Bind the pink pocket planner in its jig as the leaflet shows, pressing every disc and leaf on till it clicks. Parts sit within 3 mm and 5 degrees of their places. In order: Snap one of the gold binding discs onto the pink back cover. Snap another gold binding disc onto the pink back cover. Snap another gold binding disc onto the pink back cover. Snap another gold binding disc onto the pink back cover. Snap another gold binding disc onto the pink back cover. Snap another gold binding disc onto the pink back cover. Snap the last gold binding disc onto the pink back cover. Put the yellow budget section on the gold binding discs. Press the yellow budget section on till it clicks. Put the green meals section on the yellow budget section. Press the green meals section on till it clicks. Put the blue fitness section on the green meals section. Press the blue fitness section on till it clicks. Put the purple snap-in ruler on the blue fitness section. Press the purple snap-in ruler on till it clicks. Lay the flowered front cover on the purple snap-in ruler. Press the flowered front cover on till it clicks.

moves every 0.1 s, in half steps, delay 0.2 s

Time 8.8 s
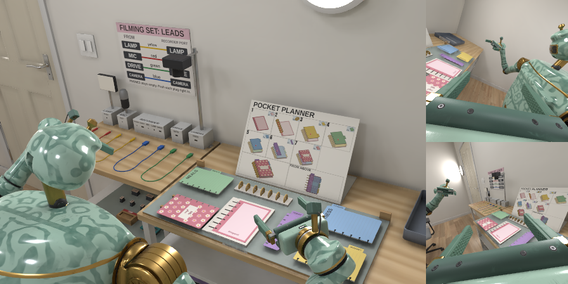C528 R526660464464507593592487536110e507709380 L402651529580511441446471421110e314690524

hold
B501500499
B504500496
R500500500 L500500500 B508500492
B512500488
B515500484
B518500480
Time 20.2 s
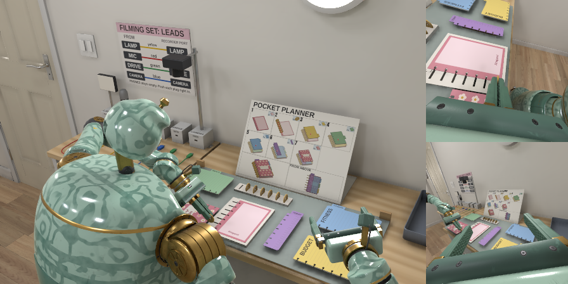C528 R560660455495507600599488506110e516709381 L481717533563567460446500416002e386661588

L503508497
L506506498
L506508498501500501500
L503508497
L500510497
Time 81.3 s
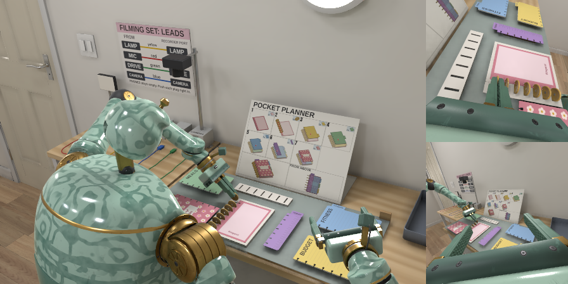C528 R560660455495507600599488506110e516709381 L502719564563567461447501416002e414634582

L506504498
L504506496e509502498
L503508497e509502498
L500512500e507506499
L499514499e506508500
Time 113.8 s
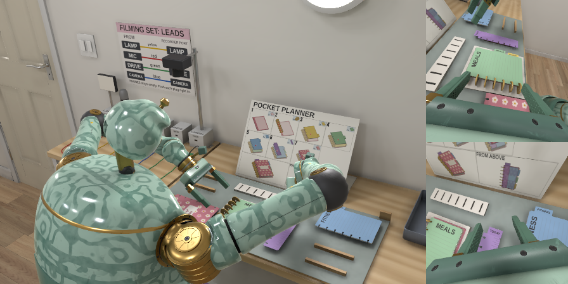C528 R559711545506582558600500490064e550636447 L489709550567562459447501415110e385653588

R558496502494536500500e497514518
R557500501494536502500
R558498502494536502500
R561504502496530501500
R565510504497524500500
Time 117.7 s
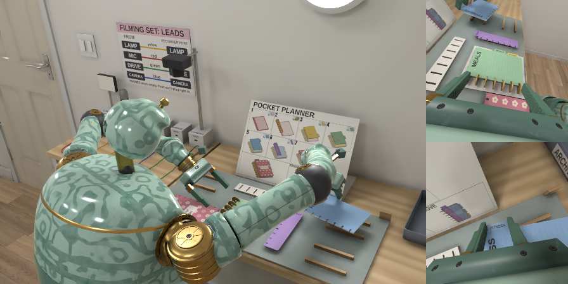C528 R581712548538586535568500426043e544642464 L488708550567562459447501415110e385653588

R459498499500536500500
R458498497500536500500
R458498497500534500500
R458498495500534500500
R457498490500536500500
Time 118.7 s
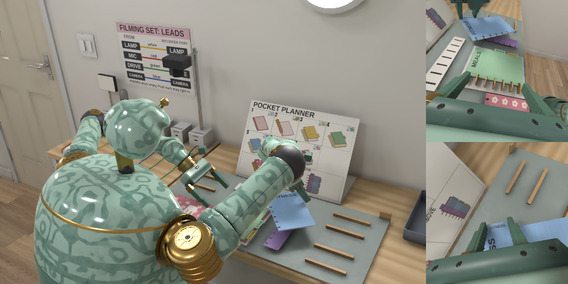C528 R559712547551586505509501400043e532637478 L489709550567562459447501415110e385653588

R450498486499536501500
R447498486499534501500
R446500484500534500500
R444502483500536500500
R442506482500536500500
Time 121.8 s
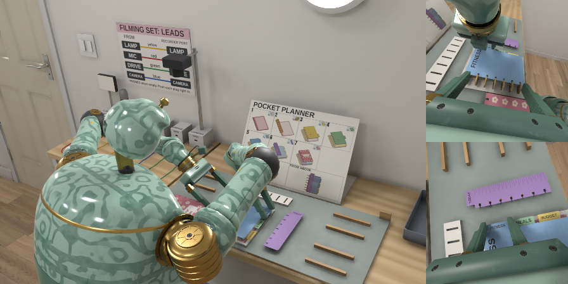C528 R529722539541587473445499416043e519644490 L489709550567562459447501415110e385653588

hold
R500482500
R501452499
R507442499499492499500
R514460498499480499500
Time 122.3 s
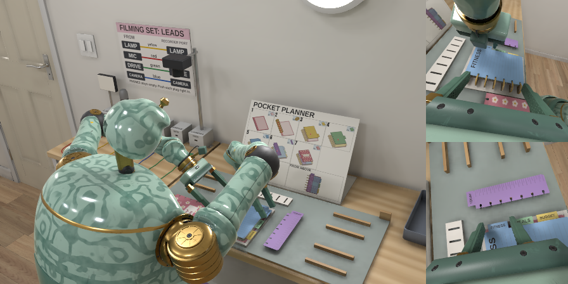C528 R529719539541587473445499416053e519643490 L489709550567562459447501415110e385653588

R518480500497470497505
R520492501499464496500
R520496501499462496500
R518498500499462496500
R520498501499464496500
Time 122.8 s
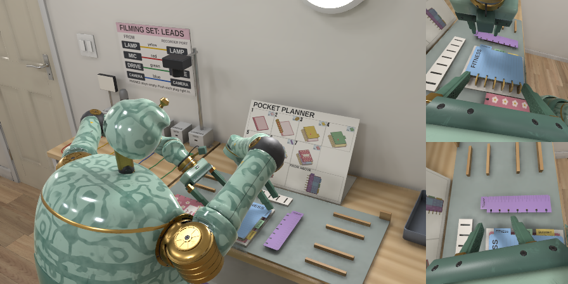C528 R533712539549585483467500405058e522635486 L489709550567562458447501415110e385653588

R520500501499464496500
R520500501500462494500 L513502491501500501485
R520498501500462494500 L535508477502500506500
R520498501502462496500 L557514462505500509475e592470498
R520500501500462497500 L572516455508500509500e614462490
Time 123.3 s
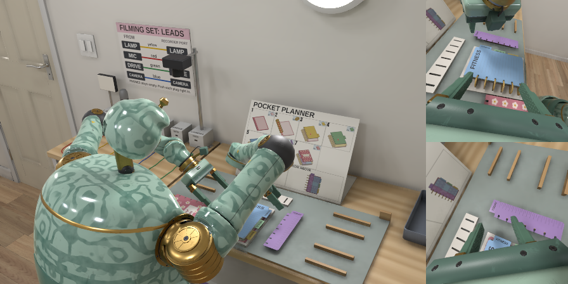C528 R539712540556583501503500400058e527631480 L491709549566562459447501415095e386653588

R520498501502462496500 L568524456508500509490e610472482
R520498501502464496500 L552538465504500507500e588492481
R515498502502464496500 L530540479503500503500e555506486
R514498501502462496500 L510534491
R514498501503466497500 L500522497
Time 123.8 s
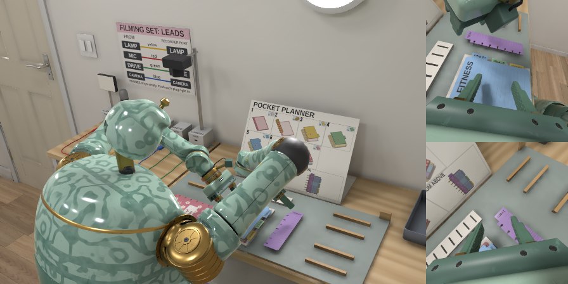C528 R545712541555580524541500409058e535629471 L508718538561569462446500416064e415648584

R511500501501474499500
R506500500501484499500
hold
hold
hold
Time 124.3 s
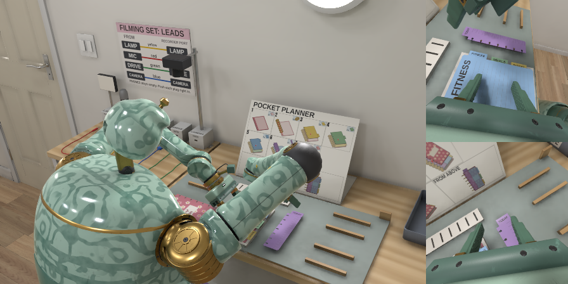C528 R547712541550579536559500419058e540629465 L508720538561569462446501416064e416649584

L499510501
L499516501
R500500500 L499522501
L499528501
hold
hold
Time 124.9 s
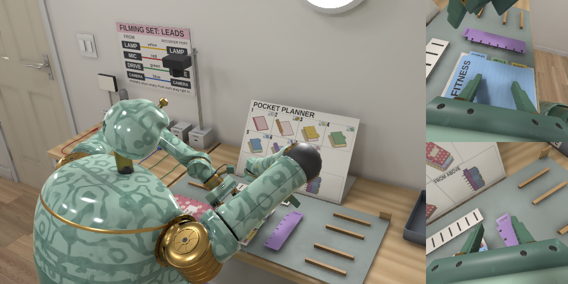C528 R547711541550579536558500419058e540629464 L508720538562568461446501416064e416650584

L497522505
L498516504
L498510504
L499504501
L499502501
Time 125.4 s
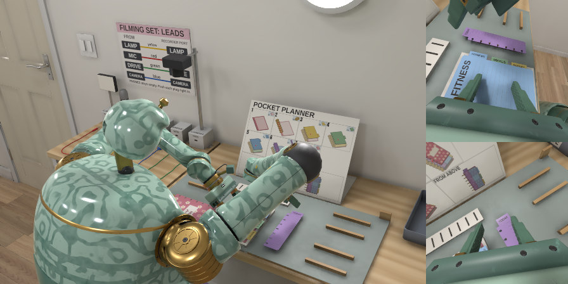C528 R547712541550579536558500419058e540629464 L508720538562568461446501416064e415650584

hold
hold
R506500500501490499500 L499472501
R511500501501478499500 L493444507
R516498500501472499500 L465446523495500494500
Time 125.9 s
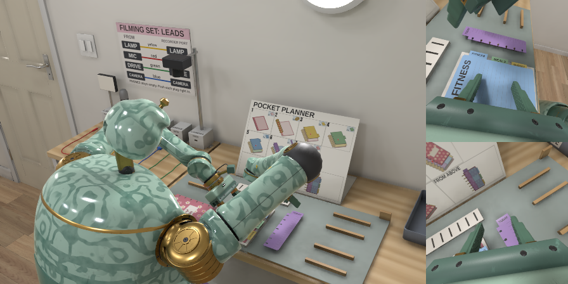C528 R547711541550578537559500419058e540629464 L508720538561569462446500416064e416649584

R517498498503468497500 L432466541491500487540
R514502501503466497500 L415484552488500481540
R511504501503468497500e530528455 L413492553488500481535
R514514498501480499500e523530469 L412496554487500482500
R516520497503492500500e511520488 L416496553487500482500
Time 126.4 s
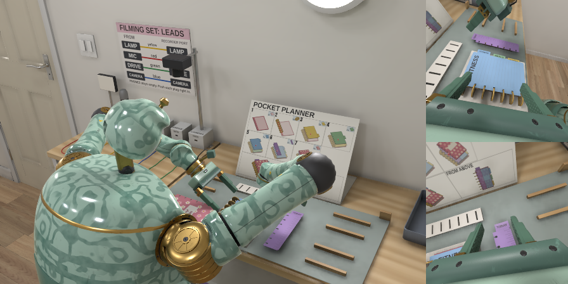C528 R551712541539577551579500439058e545631456 L493710547568560458447501415110e394652588

R507514499e506514495 L432498541490500485500
Re501504499 L454498527494500490500
L479500513
L493500504
hold
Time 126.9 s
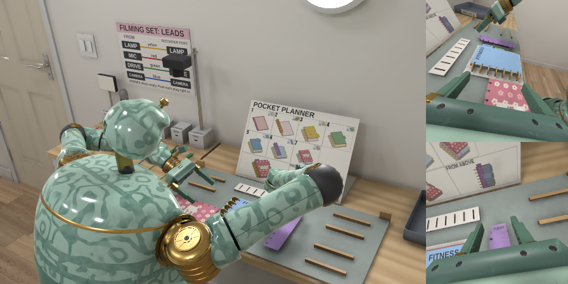C528 R554715541536576554583500444058e549636451 L476709558575548454447501415110e366663583

hold
R497516500
R494534500
R497538500
R499532499
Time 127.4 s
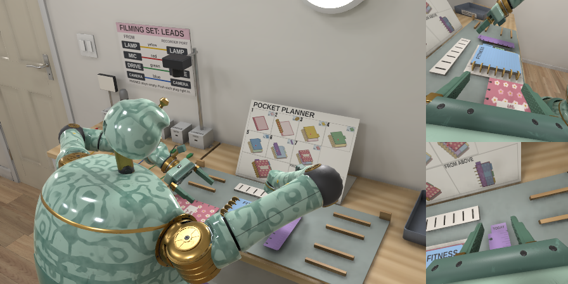C528 R553717541536576554583500444058e549637452 L475709558575548454447501415110e365663583

R499522499
R500510500
hold
hold
R499498499499498499460
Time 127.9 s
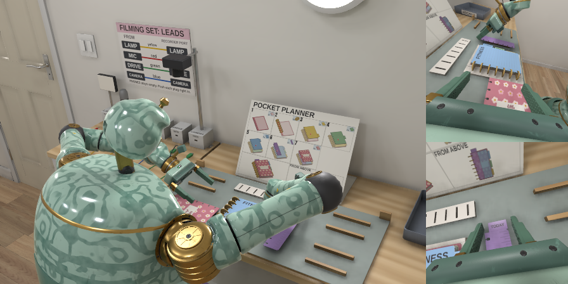C528 R553724541536576554583500444058e549642454 L476709558575548454447501415110e365663583

R499498499499498499460
R499500499500500500460
R499500499500500500490
R500500500500500500490
R500500500500500500490
hold
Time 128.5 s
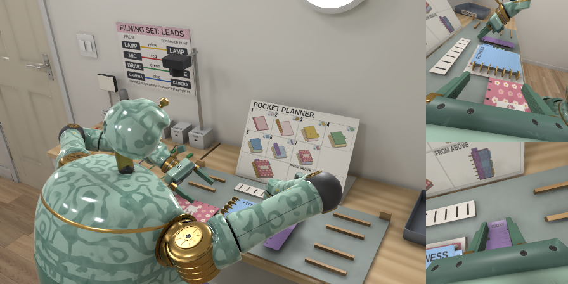C528 R553724541536576554583500445039e549642454 L476709558575548454447501415110e365663583

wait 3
R499486499
R499470499
R496454501
R490448506e492462499
R463460522e482468524
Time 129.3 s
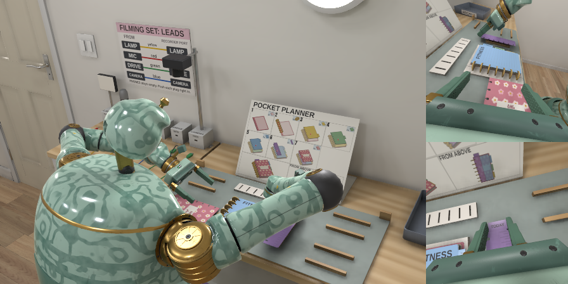C528 R553720541536576554583500445039e549640453 L476709558575548454447500415110e365663583

R436476536e473482548
R422486545e467492562
R418494546e462498566
R418500546e459502566
R418500546e454502565
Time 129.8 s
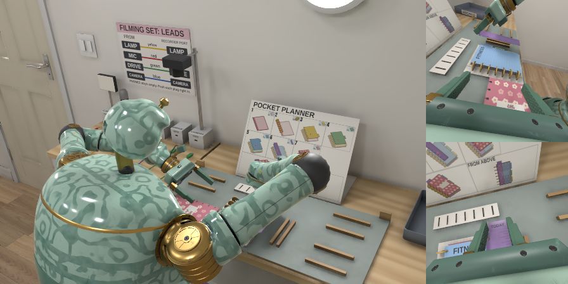C528 R539712550536576554583499445039e544634461 L475709558575548454447500415110e365663583

R418504546e452510564
R422510542e453514558
R447518528e466516540
R472518514
R491510502
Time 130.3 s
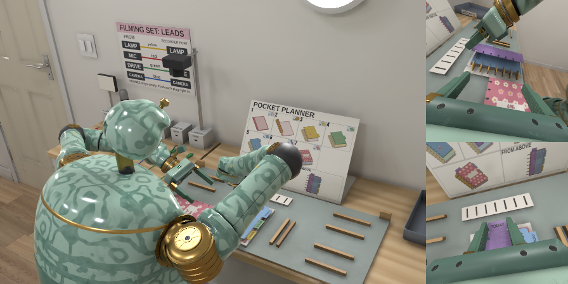C528 R517714562536576554583499445039e531636478 L475709558575548454447500415110e365663583

R497502500
hold
hold
R494502500503500500500
R489506499
R492508499
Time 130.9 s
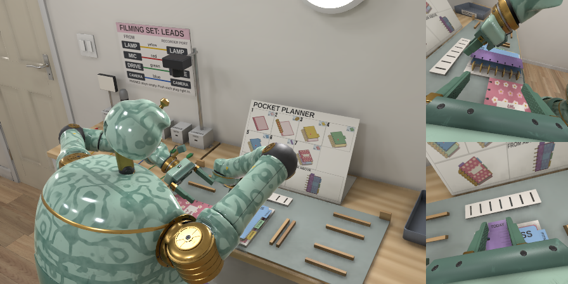C528 R516716563536576554584500445039e529638481 L476709558575548454447501415110e365663583

R497508500
R499506499
R499506499
R500506500
R501504501
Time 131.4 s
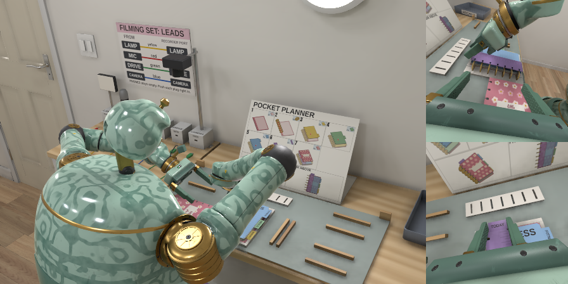C528 R514718563536575555583500445039e528639482 L476709558575548454447500415110e365663583

R501506501
R501506501
R500502500
R499500499
hold
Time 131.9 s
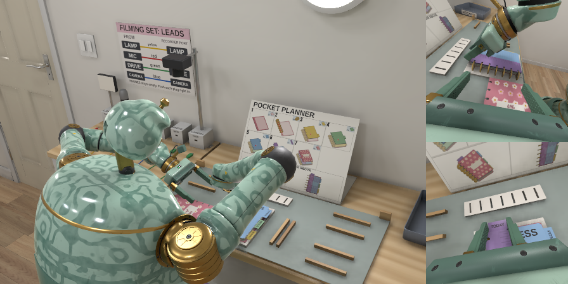C528 R514720563536576555584500445039e528641482 L476709558575548454447501415110e365663583

hold
hold
R499498499500500500510
hold
hold
hold
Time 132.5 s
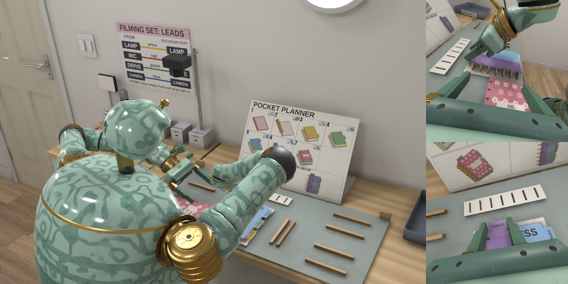C528 R514720563536575555584500445049e528641482 L476709558575548454447500415110e365663583

R501484499
R501454499
R506442489500492500500 L512500492501500501490
R517452474499482501500 L534504478505500509500
R529468461497472503540e546472438 L555508465510502515485
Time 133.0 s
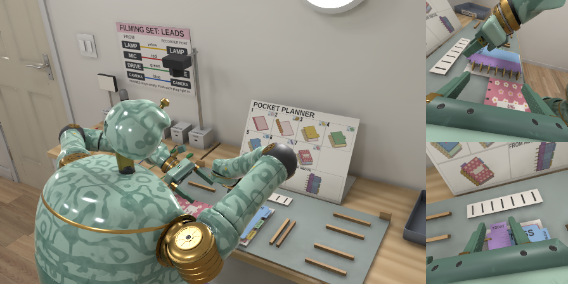C528 R515713562535575556585500447049e530636479 L476709558575548454447500415100e366663583

R537480451496466501540e551474425 L568510456513500518500
R539486447496466501540 L571510453513500521484
R539490447494466502529 L571510453513500521500
R539488447496464501500 L562518461513500518495
R539488444496464501500 L543534473508500512500
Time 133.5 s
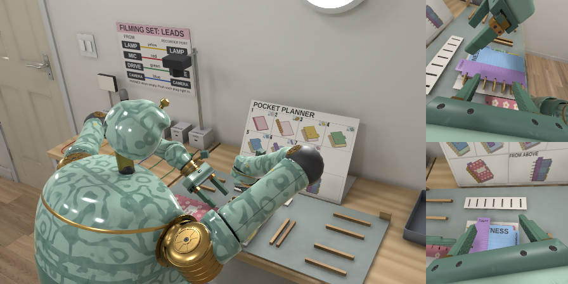C528 R523707551519577561596500471105e541631464 L492712548566562458446500416069e387656588

R536488447497464503500e532500418 L521538484505498506500
R534490451499464501500e532518418 L506530495
R531490454500468500500e525524429 L499518499
R523492463500476500500
R514492480500484500500
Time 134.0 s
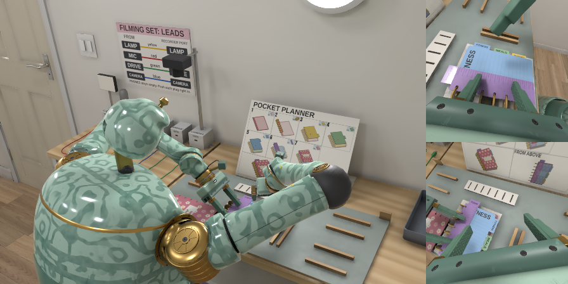C528 R533704537497579562600500504110e550630442 L501720543561569462447501415064e407650587

R506496492
hold
R500500500
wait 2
L499512501
L499518501
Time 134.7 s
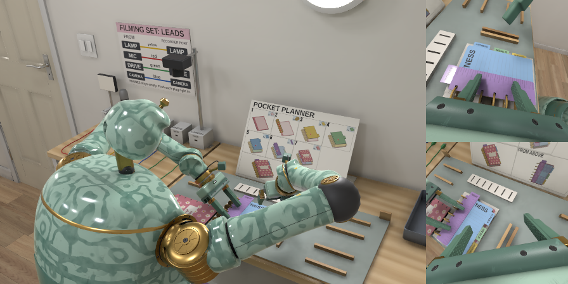C528 R536703533492579561599500514110e552633434 L501720543562569462447501415064e406651587

L497518500500500503500
hold
L499510501
L499506501
L499504501
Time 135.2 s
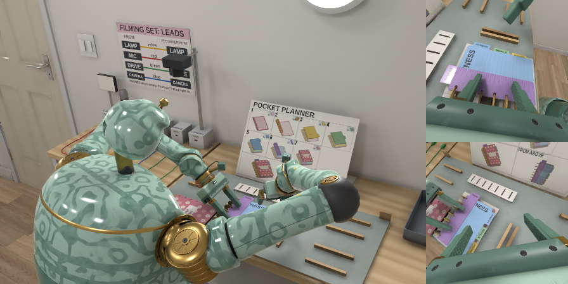C528 R536703533492579561599500514110e552633434 L501720543562568462447501415064e406652587

hold
hold
L497472500e494478500
L494444502501502501500e486466499
L483448505503516500500
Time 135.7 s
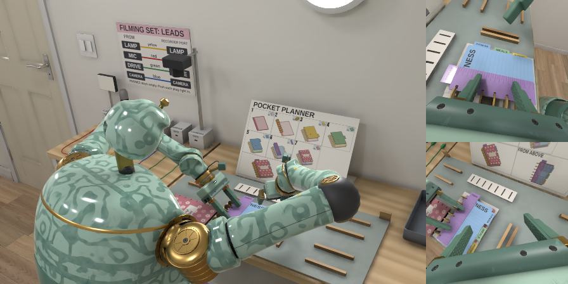C528 R536703533492579561599500514110e552633434 L501720543561569462447501415064e406652587

L470472505506530500510
L461488508506536500500
L457496509506538500500
L457498509507538499500
L457500509506538498500
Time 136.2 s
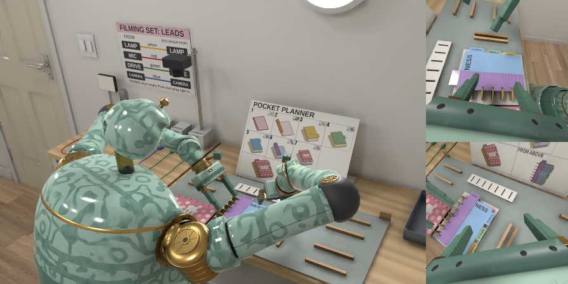C528 R536703533492579561599500514110e552633434 L495711544553571454432503426074e400650588

L457500512506538498500
L457500512506538498500
L457500512507538496500
R494500500500502500460 L454500511507540496500
R473504503497510503460 L455500513506540498500
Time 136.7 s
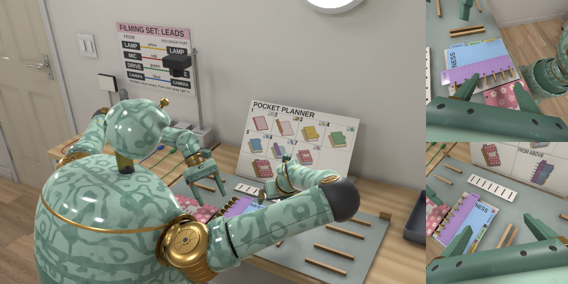C528 R536703533492579561599500514110e552633434 L483710547536574443411509455074e394652588

R446506508493520507462 L457500514506538498500
R423510512490528509500 L455502513504538496500
R411512515490532509500 L455502513506538495500e497488500
R405512517491534511500 L457500514506538495500e497486500
R405510517492534512500 L457498514503538495500e494488500
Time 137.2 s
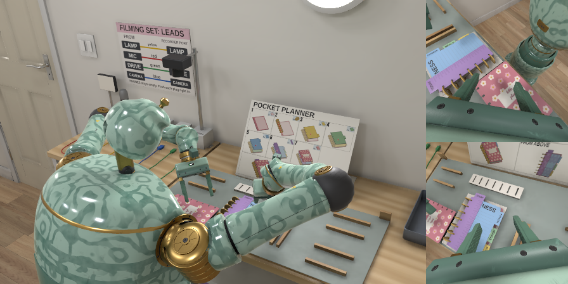C528 R525705535496581558600505500068e550630441 L471711551517576438402514490074e392652588

R404510516494534514500 L457498514503538495500
R406512514495534515500 L457500514503538495500
R406512514495534515500e454506578 L458500513505538493500
R404512516495532515500 L457502514503538492500
R406516514496528514500 L455504516502536493500
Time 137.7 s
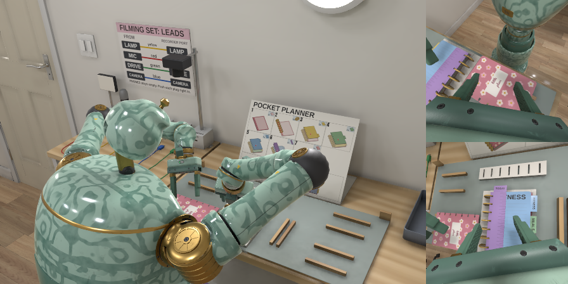C528 R500708539503585552594516468068e542631462 L460711554500578438405520526074e390649588

R413520513499524511500 L455508516502530496500
R433520512500514506500 L459512515501518499500
R456520507 L465516512
R479512503 L478510506500502500500
hold
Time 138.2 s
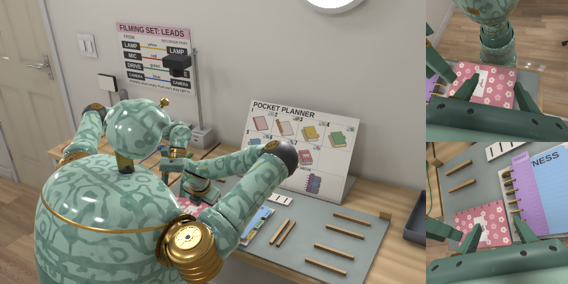C528 R477713543506588548581524446068e528636481 L448713559487580441418524551074e387648588

hold
hold
R496514498 L491516505
R493528498499500501500 L484532512
R494532500 L487538509
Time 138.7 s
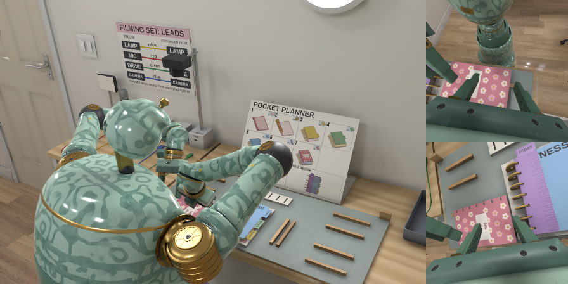C528 R474715544506588548581524447068e526637483 L445714560486580441418524552074e385648587

R497528500 L494536502
R499518499e498508504 L500524500
R499510499e496500504 L500510500
R496506501500500500500 L499502499
R493502504 L499500499500498500500
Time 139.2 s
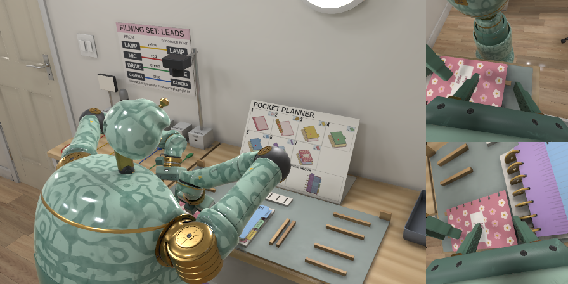C528 R473722544505588548581524447067e525642485 L443723561486580441418524552074e384652588

R490500506
R488500508
R491504505
R496508501
hold
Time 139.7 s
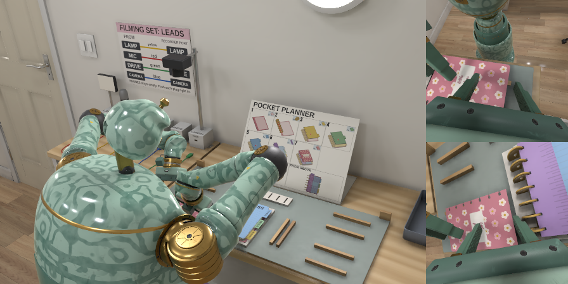C528 R471723545505588547581524447068e523642487 L443723561487580441418524551074e384652588

hold
hold
R500500500500500500483 L500500500500500500476
hold
hold
hold
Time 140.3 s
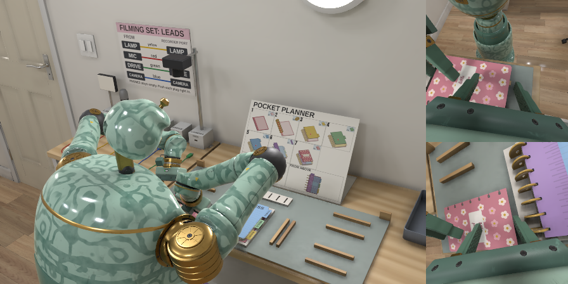C528 R470724546505588547581524447060e523643487 L443723562487580441418524551069e384652588

hold
hold
hold
R493482501503498503495 L504482496499500499496
R493468501 L506466495
